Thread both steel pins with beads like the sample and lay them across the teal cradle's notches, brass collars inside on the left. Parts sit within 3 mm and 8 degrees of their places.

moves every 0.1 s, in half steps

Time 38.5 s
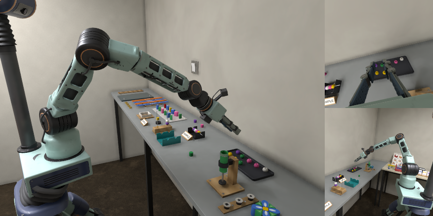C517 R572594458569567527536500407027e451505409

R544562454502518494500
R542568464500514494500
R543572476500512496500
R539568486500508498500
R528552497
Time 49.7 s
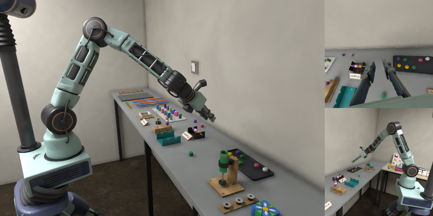C517 R552588480559568544560500420027e438491469

R558562433500522496500
R553570439500522496500
R551580449502520498500
R548584466500516498500
R539580484500510498500e555558519
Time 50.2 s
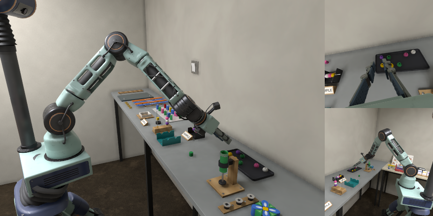C517 R566609466566567534545500411027e456505472

R526562499e539548518
R514540505
R506516506
hold
hold
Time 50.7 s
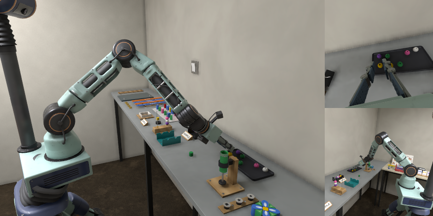C517 R568616467567566534545500411027e462512474

hold
R508518504
R516532507
R518538509
R514528509
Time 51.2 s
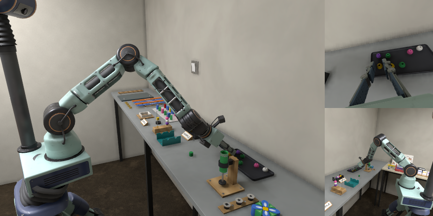C517 R571622468567566534545500411027e465517475

R506520506
R502510502
R500506500
hold
hold
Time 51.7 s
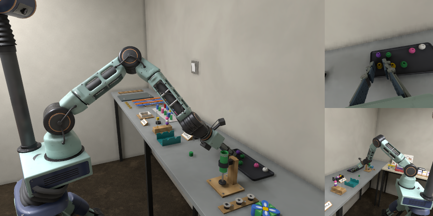C517 R572624469567566533545500411027e467519475

R500500500500500500488
hold
hold
hold
R500496500
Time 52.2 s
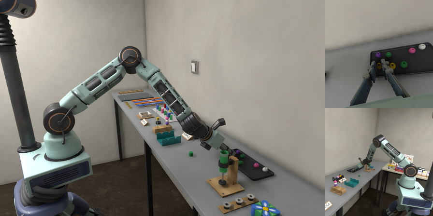C517 R572624469567566533545500411019e467519475

R498474502500500500495
R494454504
R490450505
R492458508e476474505
R494478506
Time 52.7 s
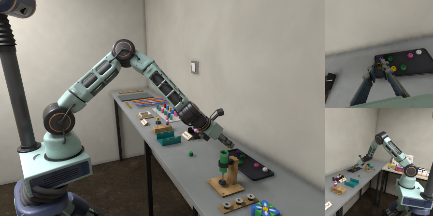C517 R570614470567566533545500411019e461512475

R498494504
hold
hold
R491482510500498500500
R479458519500494500500
R466436528498488502500
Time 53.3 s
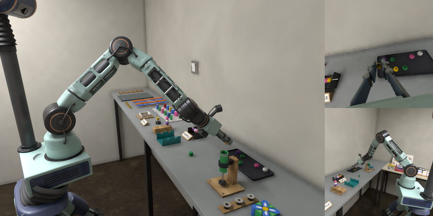C517 R568609472567566535546500411019e458508475

R460428534498486502500
R454422542500484502500
R450426543500482502500
R445430549500480502500
R441440553498478502500
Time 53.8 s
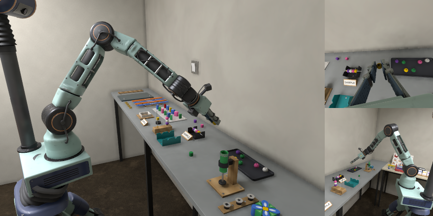C517 R555589484560567544560500420019e441494471

R435458559498476502500e448470493
R431476564500476504500
R426490570498474504500
R424496570498472502500
R424500568500472502500
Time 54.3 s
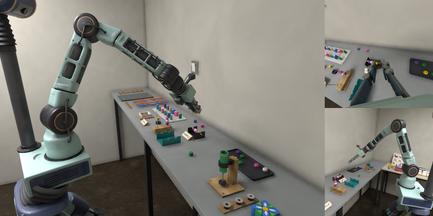C517 R536582502547569555577499436019e429487468

R426502568500476502500
R424508570500478500500
R424514568500480500500
R426518566502476500500
R426520566504470500500
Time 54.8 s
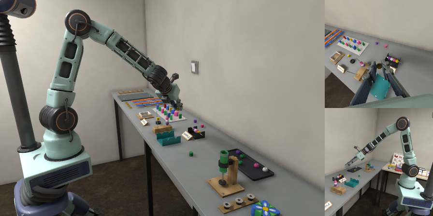C517 R516585521534569564589499454019e422484466

R431520562506470498500
R437520559506474498500e501506520
R452516546504480500500
R466512530502488500500
R483506513502494500500
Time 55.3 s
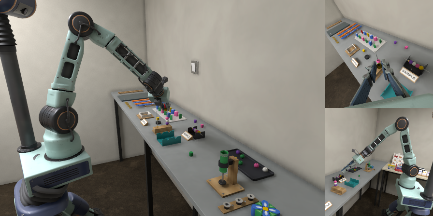C517 R501589535520566572597500474019e422485470

hold
R500500500
hold
hold
hold
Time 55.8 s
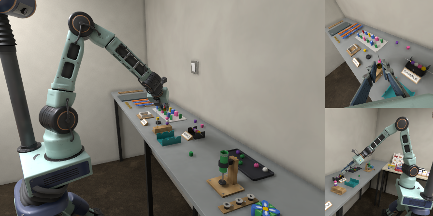C517 R500590536519566573597500475019e422486470

R507500520
R512502543
R513504555
R513502553
R510502541
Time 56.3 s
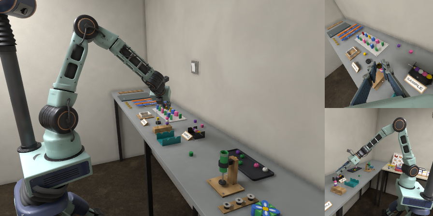C517 R503590546519566573597500475019e424488476

R507504528
R503506514
R502508506
R502514502
R500520498
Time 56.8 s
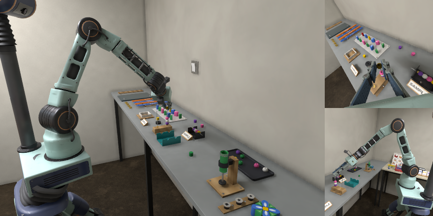C517 R504592550519566573597500474019e426490479

R496534494
R495546490
R496544492
R498532494
R498516498
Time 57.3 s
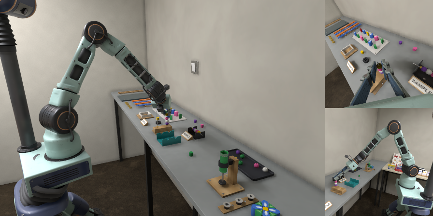C517 R503602549519566573597500474019e430493482

R498506500
hold
hold
R500500500500500500510
R500500500500500500508
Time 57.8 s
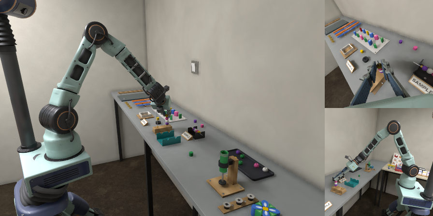C517 R503603549519566573597500474019e430493482

hold
hold
R500496498
R497482480
R498466460500502500500
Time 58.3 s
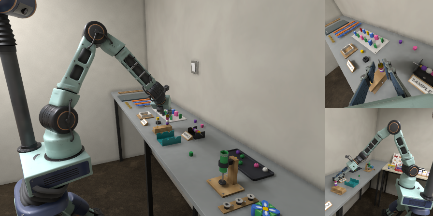C517 R503602547519566573597500474027e430492481

R519450443498512500500
R543446434496522502500
R562448429496528502500e478480467
R570452430496532502500e481486475
R572458432496534502500
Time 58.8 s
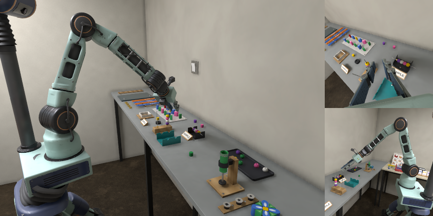C517 R515588529533568565589500455027e423486471

R574464430498534502500
R578476426500534500500
R578488426500534500500
R578496424500534500500
R580498422500536498500
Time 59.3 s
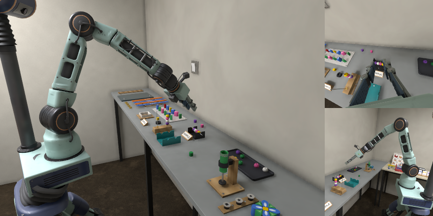C517 R535582508551569551570501429027e425486469

R580500422500536496500e525514517
R580504424500536496500
R578516426502536496500
R576530428502536496500
R570546432500534496500
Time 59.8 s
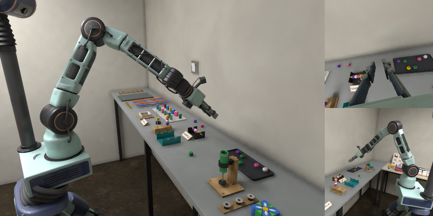C517 R557585487567567532543500410027e435492474

R565558437500530496500e556546533
R561570445500528496500e560556539
R559576453500528498500e562562539
R554580465500522498500e560568539
R547582478500514498500
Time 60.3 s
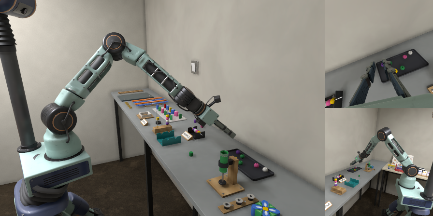C517 R573604472574566514519500402027e452507483

R534568492
R522548503500502498500
R508522504
R502506504
hold
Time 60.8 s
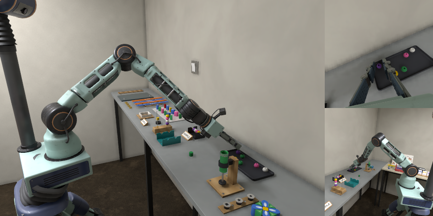C517 R578615471575565512515500401027e459517487

hold
R508518504
R516534509
R517540511
R516532509
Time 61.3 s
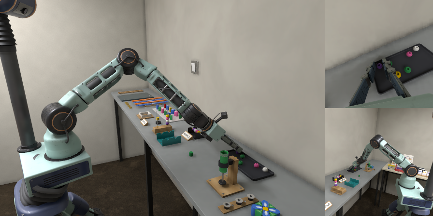C517 R581621473575565512515500401027e462522488

R508520504
R504512502
hold
R500502500
hold
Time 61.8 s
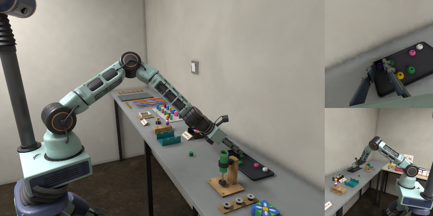C517 R582624473575565512515500401027e464525489

R500500500500500500488
hold
hold
hold
R498488500
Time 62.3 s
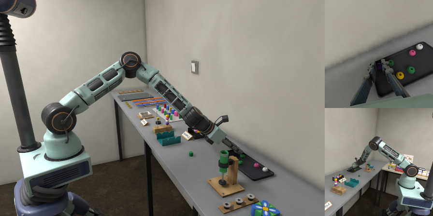C517 R582624473575565512515500401019e464525489

R496464502500500500495
R492450506
R490452507
R492468508e482476497
R496486504
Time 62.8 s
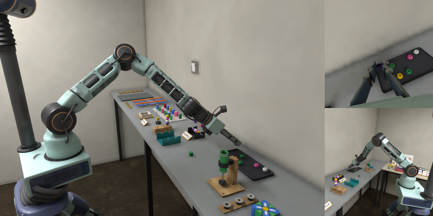C517 R580613475575565512515500401019e459516486

hold
hold
hold
R488480507500496500500
R475456515500490500500
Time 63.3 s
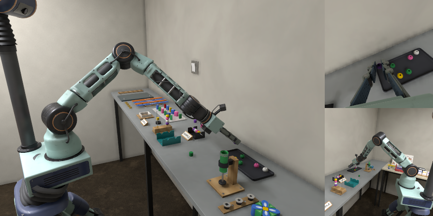C517 R579610476575565513518500402019e458515486

R461434522500486502500
R451426527500484502500
R444424531498480502500
R438424537498478504500
R432432539500476504500
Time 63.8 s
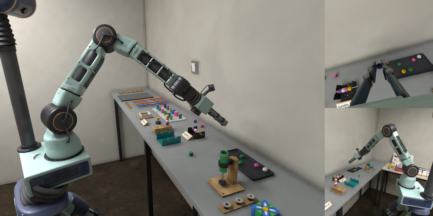C517 R564590485571566525534499406019e443497477

R426442542500474504500
R418458546498472504500
R413476550498468504500e445468473
R411490551498466504500
R407498553498466504500
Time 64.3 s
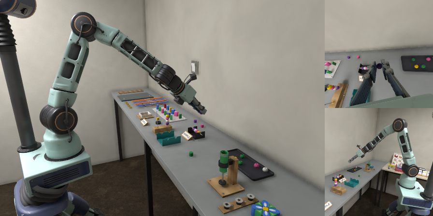C517 R541582498559568543559499420019e427487468

R409502551500468504500
R409502553500468504500
R407504553500470502500
R407506553500470500500
R411510551500472500500
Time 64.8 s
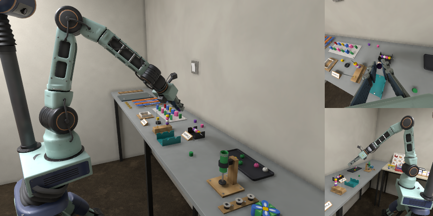C517 R516583513544569557580499439019e417482460

R415516548502474500500
R420518546504472500500
R420518546504466498500
R420520546504466498500
R422520544506468500500
